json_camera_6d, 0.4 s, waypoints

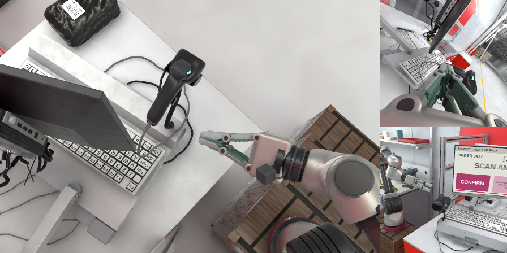R 41 23 690, -90 -26 36, 23 -96 -13, 0. Camera 898, 0 -23 -97
{"arm": {"position": [0.041, 0.023, 0.690], "rotation": [-0.376, 0.029, -0.926, 0.234, -0.964, -0.126], "gripper": 0.000}}

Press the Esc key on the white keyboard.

{"arm": {"position": [-0.020, 0.085, 0.737], "rotation": [-0.462, 0.159, -0.873, 0.039, -0.979, -0.198], "gripper": 0.000}}
